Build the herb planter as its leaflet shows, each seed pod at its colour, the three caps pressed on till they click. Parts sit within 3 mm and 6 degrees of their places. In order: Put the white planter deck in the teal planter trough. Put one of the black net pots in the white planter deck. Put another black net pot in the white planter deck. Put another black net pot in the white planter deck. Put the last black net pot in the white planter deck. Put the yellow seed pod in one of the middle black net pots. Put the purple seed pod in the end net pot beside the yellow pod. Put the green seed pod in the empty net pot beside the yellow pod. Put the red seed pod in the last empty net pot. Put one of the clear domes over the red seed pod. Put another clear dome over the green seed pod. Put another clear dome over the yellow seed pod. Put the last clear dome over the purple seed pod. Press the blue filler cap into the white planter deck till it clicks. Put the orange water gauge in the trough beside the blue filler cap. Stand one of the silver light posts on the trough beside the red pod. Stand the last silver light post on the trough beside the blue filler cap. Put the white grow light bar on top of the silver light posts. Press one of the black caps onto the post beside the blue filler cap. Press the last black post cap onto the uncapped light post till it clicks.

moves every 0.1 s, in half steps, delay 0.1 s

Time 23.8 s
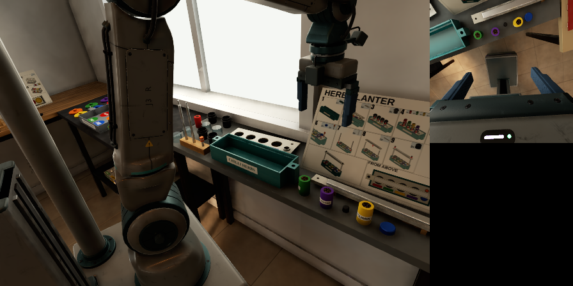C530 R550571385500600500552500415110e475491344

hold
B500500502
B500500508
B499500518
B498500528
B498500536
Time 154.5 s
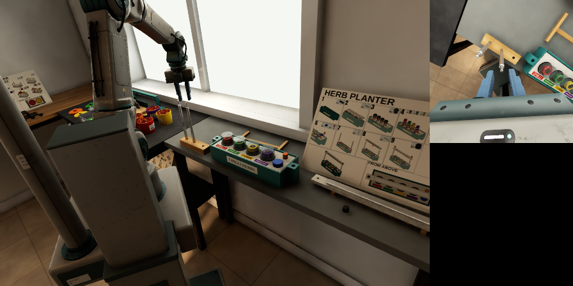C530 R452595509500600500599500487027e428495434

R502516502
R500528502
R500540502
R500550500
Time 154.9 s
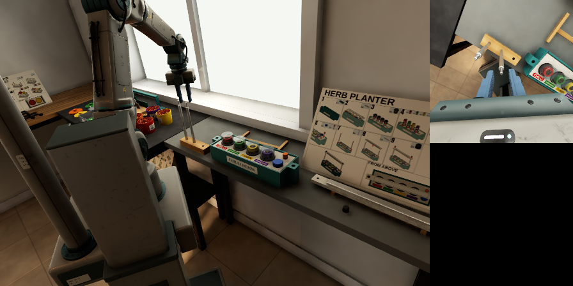C530 R452599509500600500599500488027e429496437

R502558500
R500554500
R500546500
R500534500
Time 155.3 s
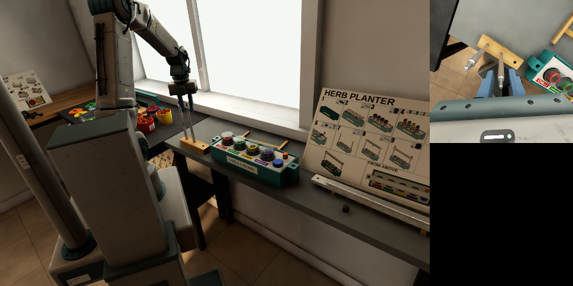C530 R452610509500600500599500488027e430499443

R500522500
R500512500
hold
hold
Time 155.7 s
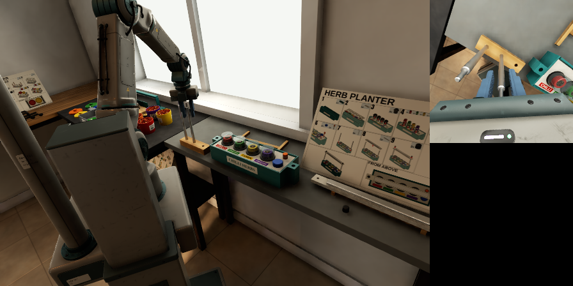C530 R452615509500600500599500488027e431500444

R500500500500500500472
hold
hold
hold
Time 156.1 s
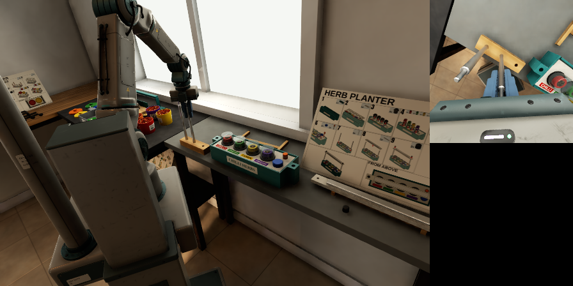C530 R452615509500600500599500488011e431500444

R500496500
R500482500
R500464500
R500450500
R504442498
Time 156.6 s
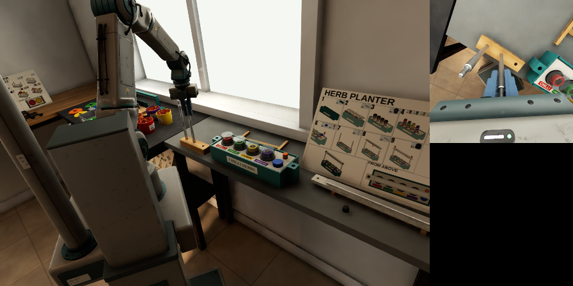C530 R452610509500600500599500488011e430498441

R519444490
R540448480
R567458465
R588468453
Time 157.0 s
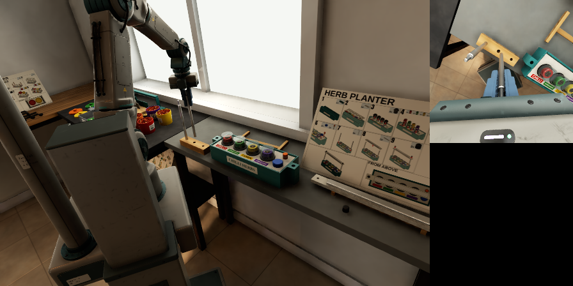C530 R456600507500600500599500488011e430496436

R593476450
R586484455
R561498467
R536508480
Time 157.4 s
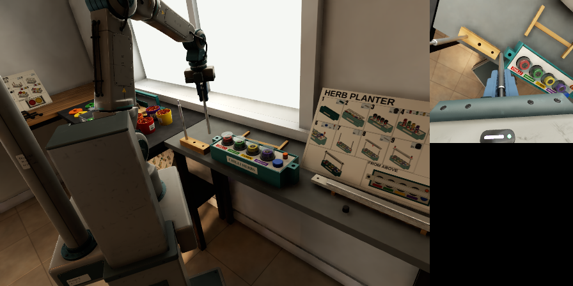C530 R477594497500600500599500487011e435494430

R515510492
R506504497
hold
hold
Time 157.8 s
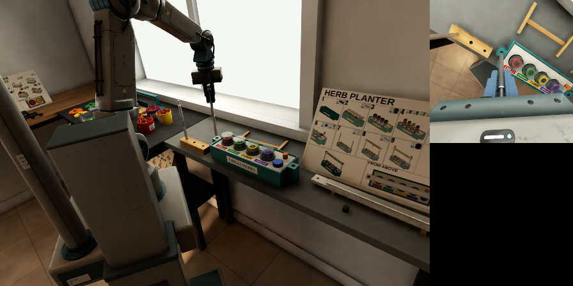C530 R480596495500600500599500488011e436495431

R498508502
R500518502
R500522502
R500520502
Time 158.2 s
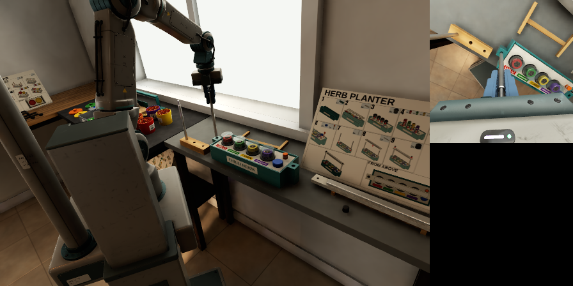C530 R480598495500600500599500487011e436495432

R500524500
R500532500
R500532500
R500524500
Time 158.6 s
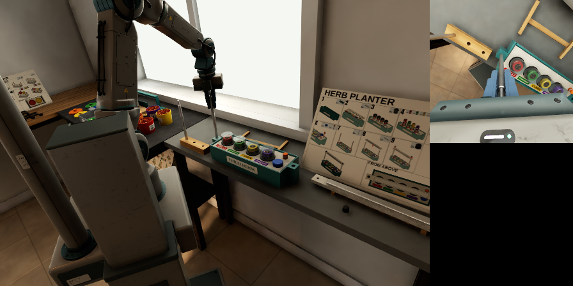C530 R480604495500600500599500488011e437497435

R500512498
hold
R500500500
hold
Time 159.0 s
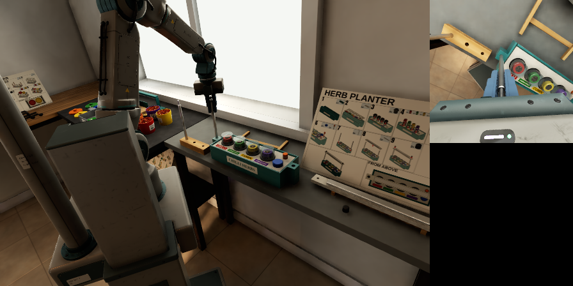C530 R480606495500600500599500488011e438497436

R500500500500500498515
hold
hold
R500500500
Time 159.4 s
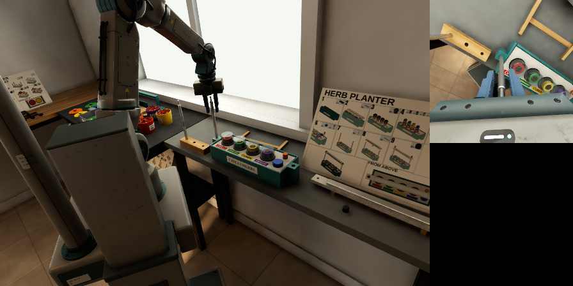C530 R480606495501600500599499488026e438497436

R500498500
R500484500
R500466500
R500442500
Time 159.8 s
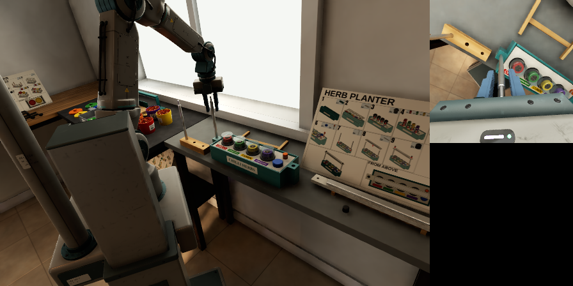C530 R480603495501600500599499488026e437496434

R498424502
R492418519
R482426538
R455448553
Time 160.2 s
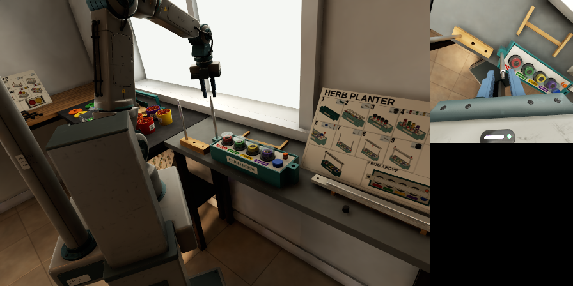C530 R478587499501600501599499487026e434494430

R432470557
R415486551498498502500
R410498546
R408514542
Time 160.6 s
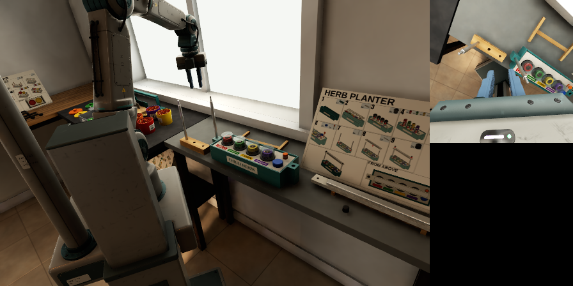C530 R464583509500600500599500488026e431495432

R412528539
R423540534
R439546529
R460544520
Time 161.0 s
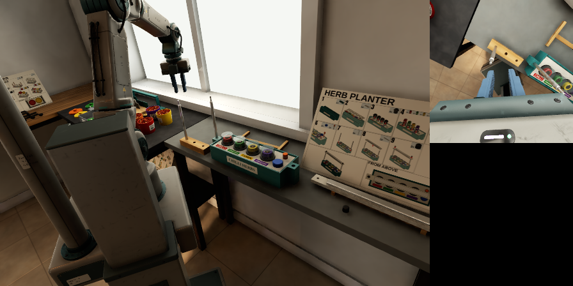C530 R445591517500600499599500488026e427497439

R479532510
R492516503
R500504500
hold
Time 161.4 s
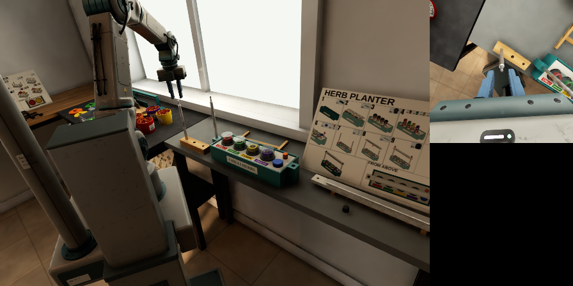C530 R442595519500600500599500488026e426498441

hold
R500510502
R500522502
R500538502
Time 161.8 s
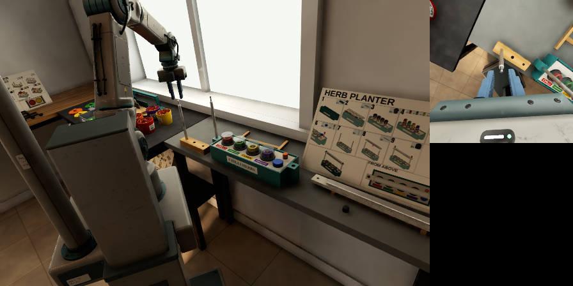C530 R443596519500600500599500488026e426498441

R500546500
R500554500
R500556500
R502550502
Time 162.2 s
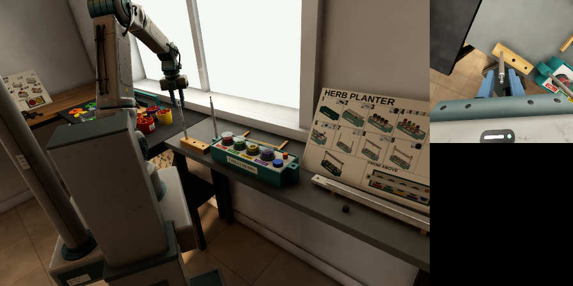C530 R443608519500600500599500488026e427501447

R502540500
R500528500
R498518500
hold
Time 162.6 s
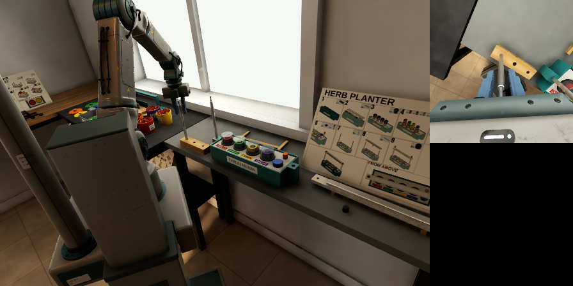C530 R443615519500600500599500488026e427503450

R500502500
hold
R500500500502500500474
hold
hold
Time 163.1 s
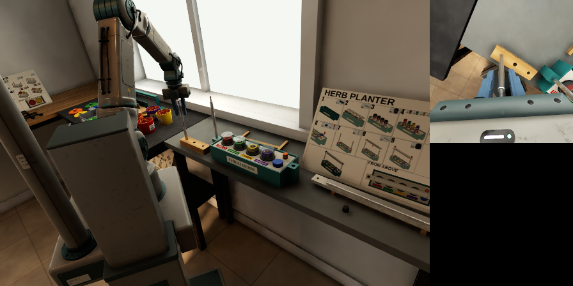C530 R443615519500600500599500488018e427503450

hold
R500490500
R500474500
R500458500
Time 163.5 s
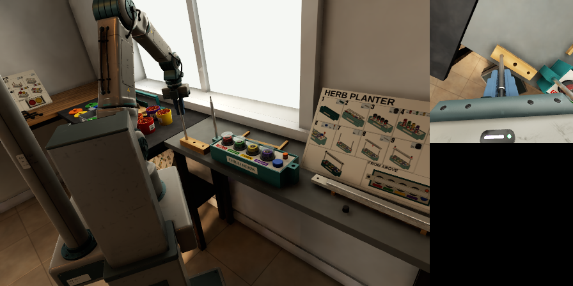C530 R443614519500600500599500488011e427503450

R500446498
R502438498
R505432493
R516428478
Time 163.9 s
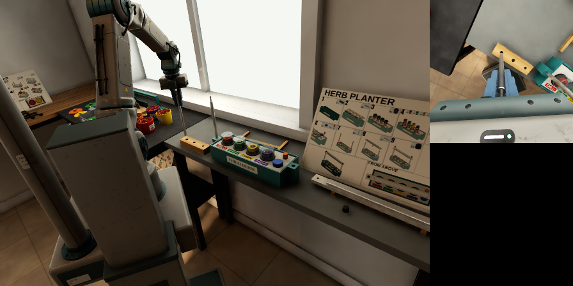C530 R443600518500600501599500488011e426499443

R532426458
R548436437
R558454421
R563472413
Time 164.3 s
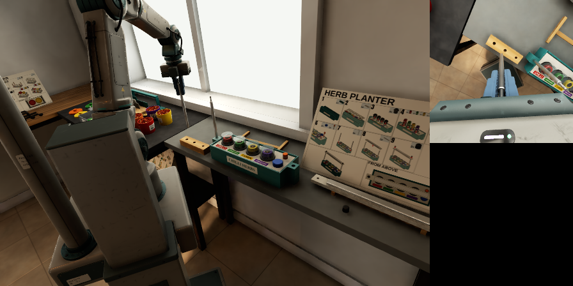C530 R450588509500600501599500488011e427494433

R565484411
R565492411
R567498412
R569500414
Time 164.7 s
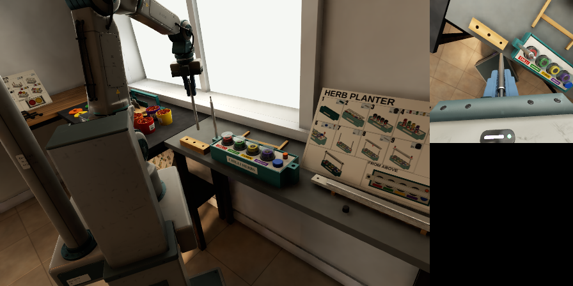C530 R464585490500600501599500488011e428491419

R572500416
R576498418
R578498419
R582500423498502498500
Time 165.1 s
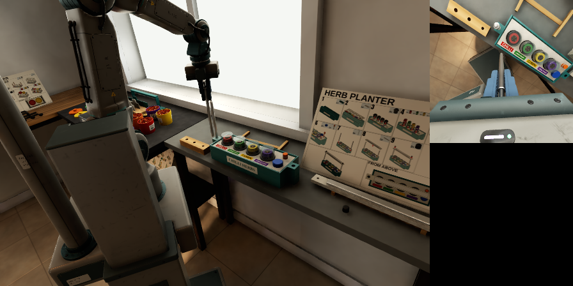C530 R482585470500600501599500488011e429489410

R585500427
R587500432
R590500436
R592500438
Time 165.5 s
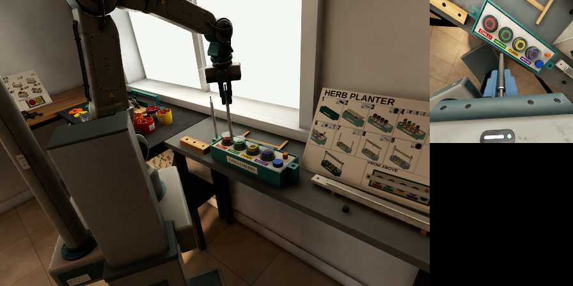C530 R500585455500600500599500488011e433490412

R596498442
R597500444
R597502446
R597506448
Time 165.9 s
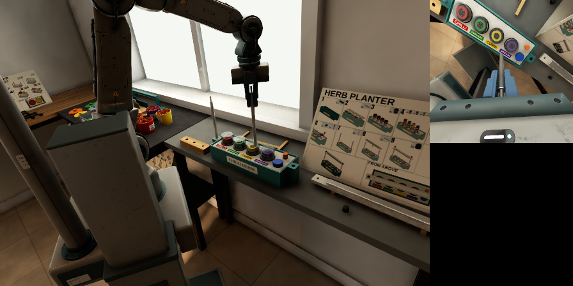C530 R518585445500600500599500488011e440492417

R597510448
R591522450
R582534455
R561540467
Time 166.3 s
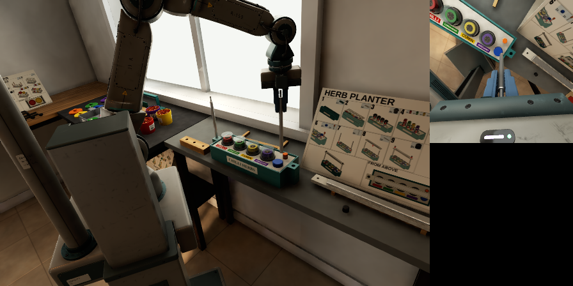C530 R540589433499600500599501488011e458499425

R532538483
R512528495
hold
hold
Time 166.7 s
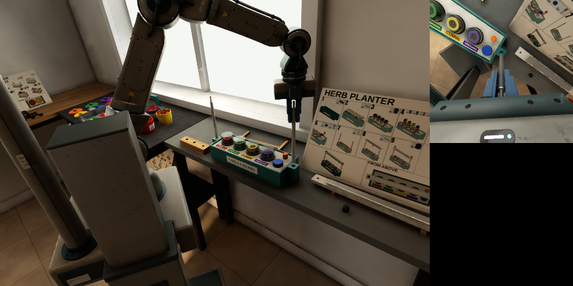C530 R545595430500600500599500487011e463502426

hold
R498510502
R500520504
R500522502500498500500
R500520500
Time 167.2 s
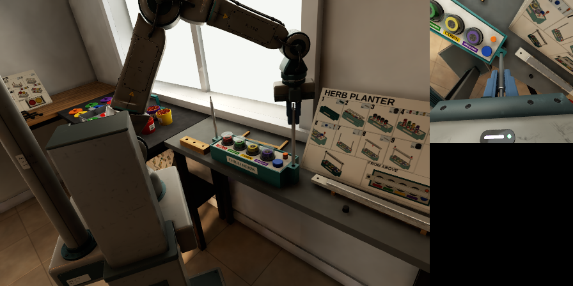C530 R545598431500600500599500488011e465503427

R500526500
R500532502
R500532502
R500524500
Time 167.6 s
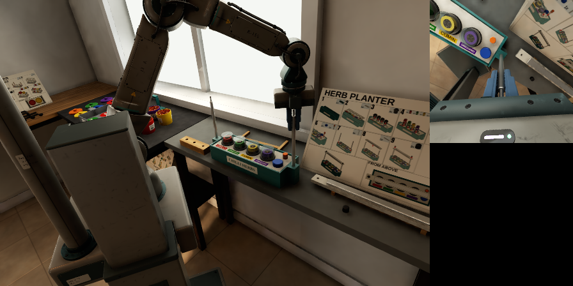C530 R545603431500600500599500488011e466504427

R500514500
hold
hold
R500500500500500498515
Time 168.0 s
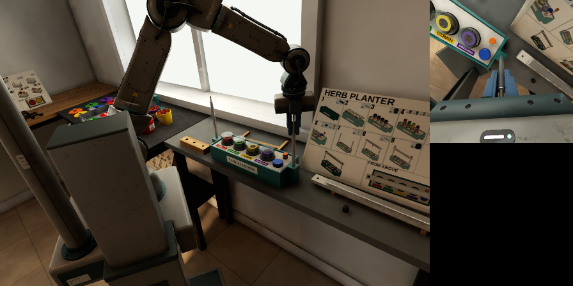C530 R545607431500600500599500488011e468505428

hold
hold
hold
R500498500
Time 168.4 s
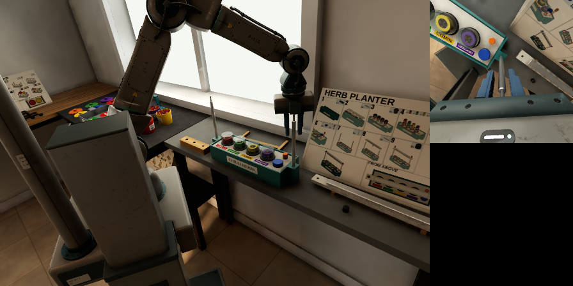C530 R545607431501600500599499488026e467505428

R500482500
R500462500
R498434498
R497416494500500500503
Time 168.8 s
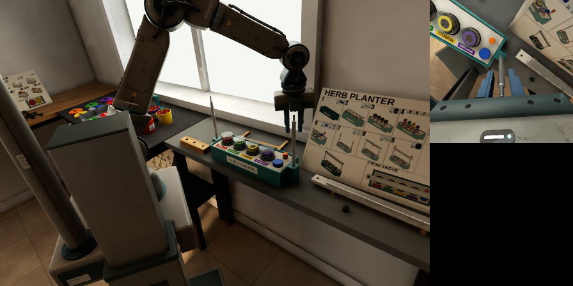C530 R545603431501600500599499488026e466504427

R500428466500490500500
R505456435500480502503
R525496417500474502500
R548528419500470500504
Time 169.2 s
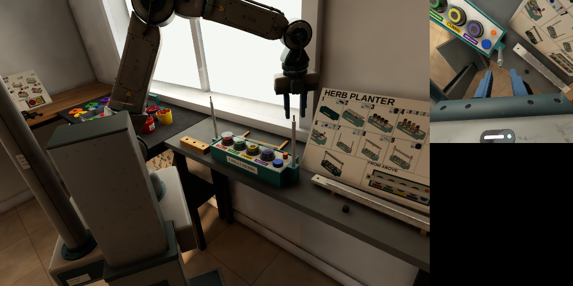C530 R545589424501600500600499495032e462500422

R565550431500466500500
R574558442500466500503
R577564450500470498500
R580566457500472498503
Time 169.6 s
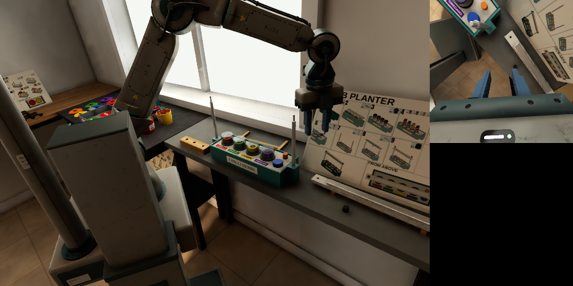C530 R560599408500600500598500522039e480510417

R580566461500472498500
R580568461498472498503
R578570462498472498500
R577574464500472498503
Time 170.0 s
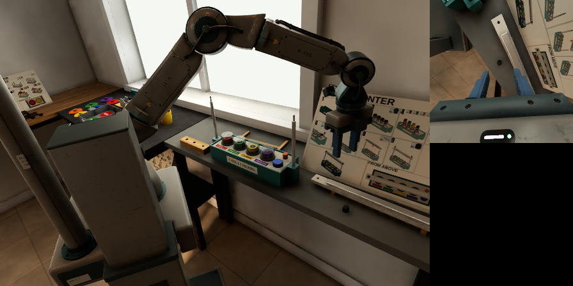C530 R576613399500600500591500541045e497526412

R573578466500472500500
R565584469500472498503
R552588476500472498500
R539584484500474498500
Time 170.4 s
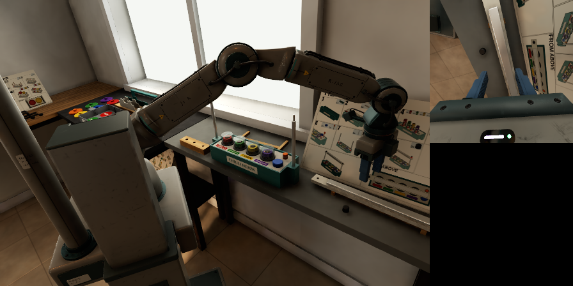C530 R589628392499600500582501557051e507542406

R523566494500482498500
R510546497500490498500
R502522502
hold
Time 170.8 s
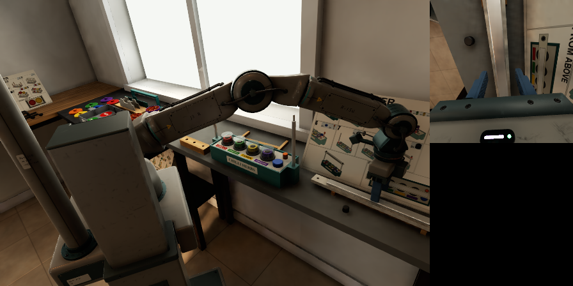C530 R595643390500600500573500568051e512555402

hold
hold
R498512500
R498524498
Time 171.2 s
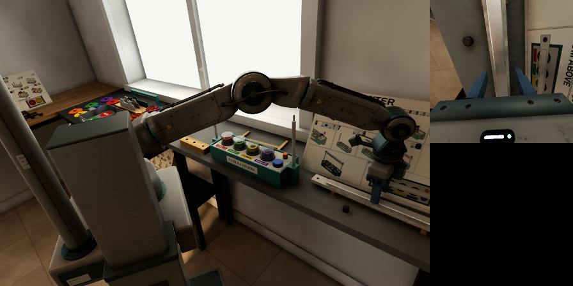C530 R595644390500600500573500568051e512556402

R500534500
R502534500
R500528500
R498520498
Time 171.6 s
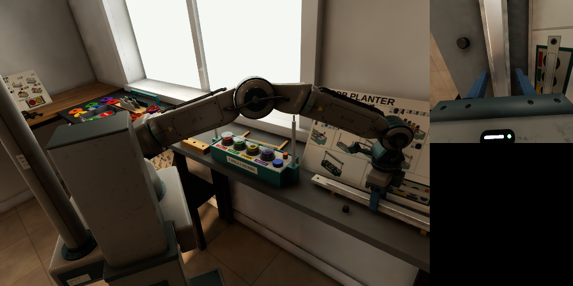C530 R595651390500600500573500568051e514560402

hold
R500502500
hold
R500500500500500500474
R500500500
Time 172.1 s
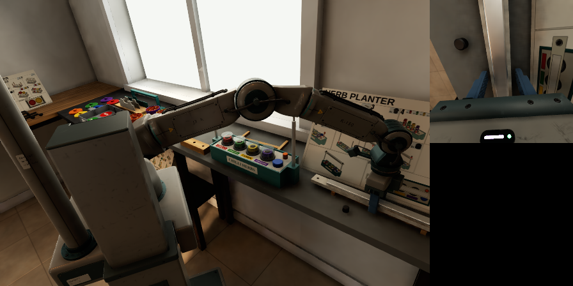C530 R595652390500600500573500568051e514560402

hold
hold
R500490500
R500472500
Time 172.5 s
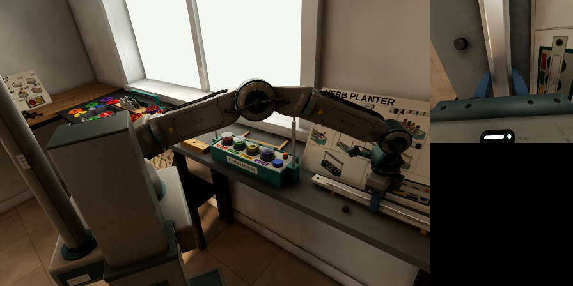C530 R595652390500600500573500568035e514560402

R498446502
R494418505
R493398511
R490390517e478442516
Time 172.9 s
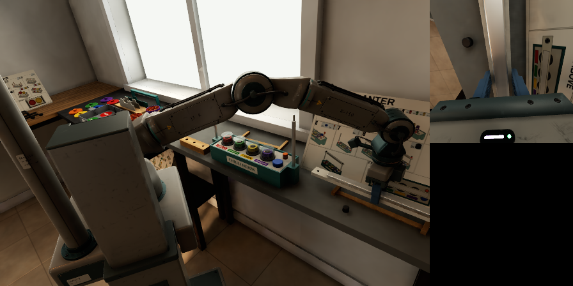C530 R594639391501600500573500568035e511550403

R483394526500498500500e474438523
R476398537
R469404550
R460418563
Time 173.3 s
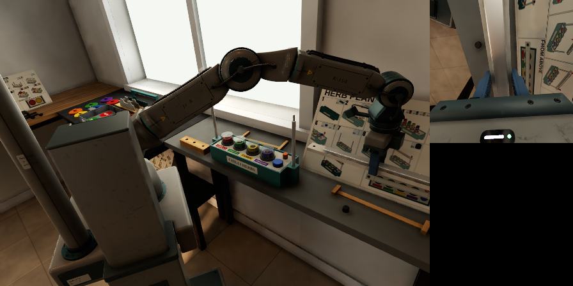C530 R591617397501600500573499569035e504536408

R454434575500498502500
R449448586
R443458588
R439462587
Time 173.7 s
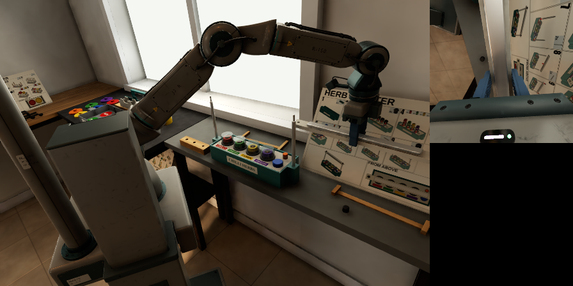C530 R581604413500600500572500569035e493523417

R432464582
R428462576500498500500
R421462571
R414462565
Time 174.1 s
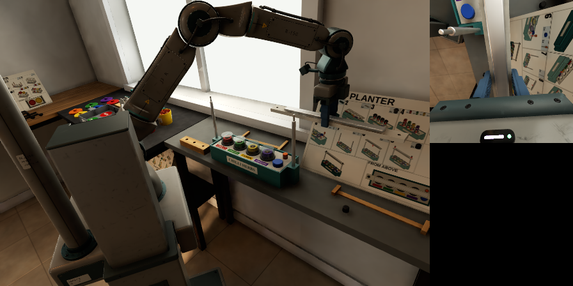C530 R568598429501600500572500570035e483514422

R410464558
R407464550500498502500
R404464546
R404466544
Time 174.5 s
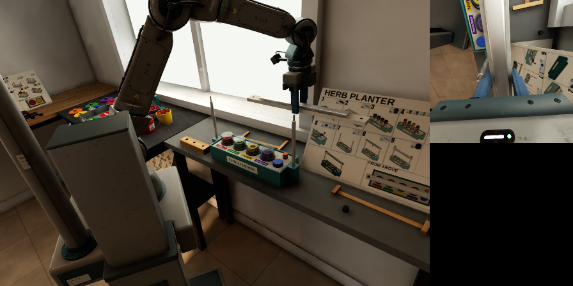C530 R547589442501600500571500571035e463501423

R403472548
R403480552
R407490554500498502500
R414498557
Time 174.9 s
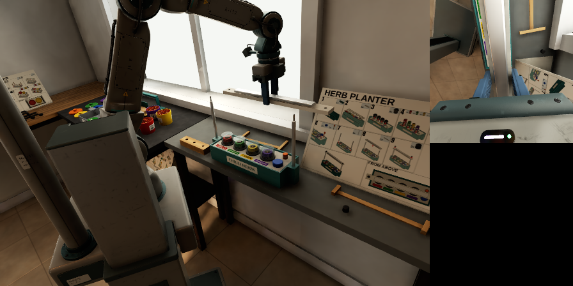C530 R526584453501600500571500571035e448495420

R429506552
R452512539
R474514523
R491514509
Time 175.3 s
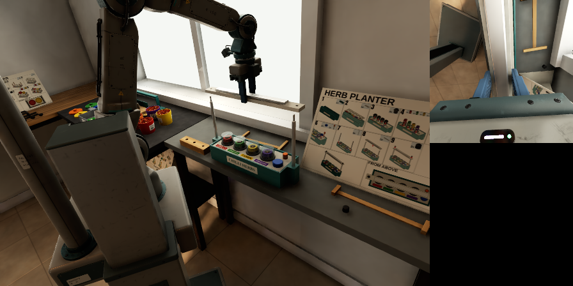C530 R513586462500600500570500571035e443493420

R498512502
hold
hold
hold
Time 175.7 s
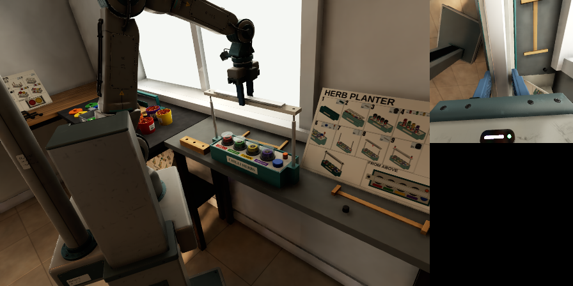C530 R512588463500600500570500571035e444493420

R500506500
R500516500500498498500
R500522500
R500522500
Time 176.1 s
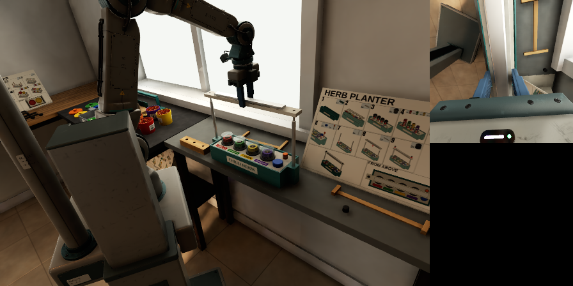C530 R512591463501600500570500572035e444494421

R500524500
R500524500
hold
hold
